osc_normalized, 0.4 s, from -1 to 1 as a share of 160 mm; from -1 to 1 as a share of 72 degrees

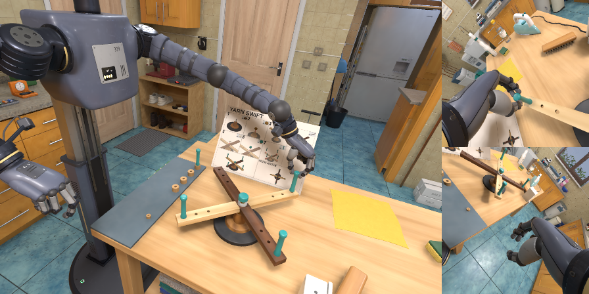R 282 -371 222, 1 0 -100, 94 34 1, 29, tips 15 25 124, 23 68 126, 6 69 126, -10 41 66, -22 39 59. L 764 125 190, 0 0 -100, -100 0 0, 13, tips 15 -33 124, 24 -61 125, 6 -61 125, -10 -43 56, -22 -42 51. Base. Camera 752 -606 648, -31 81 -50, 91 40 8

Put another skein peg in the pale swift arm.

[0.000, 0.000, 0.000, 0.000, 0.000, 0.000, 0.39, 0.000, 0.000, 0.000, 0.000, 0.000, 0.000, 0.000, 0.000, 0.000, 0.000, 0.000, 0.000, 0.000, 0.000, 0.000, 0.002, -0.001, -0.037, 0.000, 0.000, 0.000, 1.00, 0.000, 0.000, 0.000, 0.000, 0.000, 0.000, 0.000, 0.000, 0.000, 0.000, 0.000, 0.000, 0.000, 0.000, 0.000, 0.000, 0.000, 0.000]
